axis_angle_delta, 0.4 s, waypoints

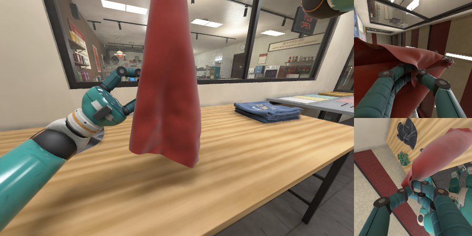R 445 -156 1329, 13 69 -71, -49 -58 -65, 0, tips 0 -7 144, 12 5 147, -12 -2 145. L 486 -100 1078, 2 -84 55, 4 55 83, 0, tips 0 7 146, 12 -5 148, -12 -4 147. Base. Head -25 20. Camera 193 -39 1083, 85 -40 -34, -42 -91 0

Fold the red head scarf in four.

right position: -0.1 -0.3 -0.9; rotation: 0.32 0.88 -0.34 11.0; thumb: 0.0 1.5 -0.8; index: 0.0 -1.4 -0.7; middle: 0.0 -1.0 -0.6
left position: -0.4 5.0 2.6; rotation: 0.71 0.64 -0.29 12.7; thumb: 0.0 -1.9 -1.0; index: 0.0 1.6 -0.8; middle: 0.0 1.5 -0.7
base: 0.0 0.0 0.0
